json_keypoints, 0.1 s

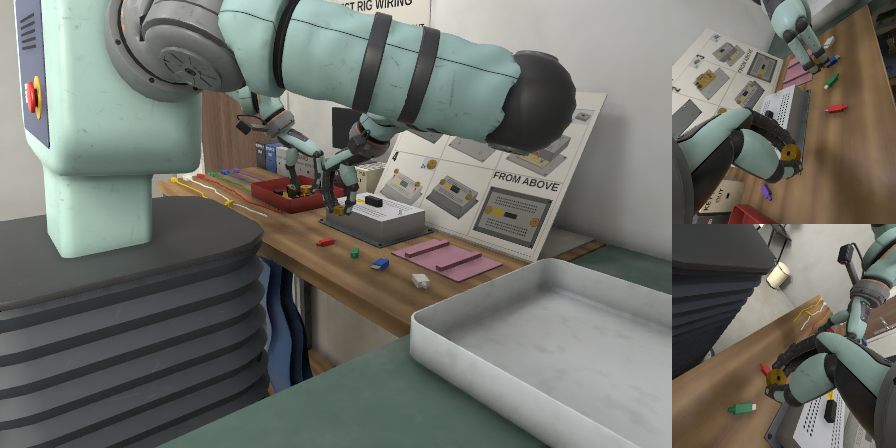R 341 -71 906, 0 -1 -100, -15 99 -1, 17, tips 13 23 104, 21 53 106, 5 53 105. L 372 81 906, 0 0 -100, -67 74 0, 17, tips 13 -24 104, 20 -54 105, 6 -53 105. Base. Camera -141 -713 1144, 56 76 -32, 80 -60 -1
{"right": {"points": [340.8, -70.3, 1025.8, 343.8, -89.3, 906.0, 338.3, -52.9, 905.7], "thumb": [12.8, 23.2, 104.3], "index": [20.6, 52.7, 105.6], "middle": [4.8, 52.7, 105.3]}, "left": {"points": [372.0, 80.8, 1025.9, 359.3, 94.7, 906.0, 384.3, 67.3, 905.9], "thumb": [12.8, -23.7, 104.2], "index": [19.6, -53.6, 105.4], "middle": [5.6, -53.3, 105.0]}, "base": [0.0, 0.0, 0.000]}

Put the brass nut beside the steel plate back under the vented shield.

{"right": {"points": [377.2, -70.7, 1026.4, 382.5, -80.9, 906.5, 372.6, -61.7, 906.4], "thumb": [14.8, 41.3, 99.3], "index": [18.5, 42.8, 102.6], "middle": [4.8, 44.7, 102.3]}, "left": {"points": [396.0, 79.5, 1025.6, 386.1, 85.7, 905.7, 405.5, 74.5, 905.6], "thumb": [14.6, -40.6, 99.2], "index": [18.3, -44.9, 102.7], "middle": [4.6, -45.3, 102.0]}, "base": [0.2, 0.0, 0.000]}
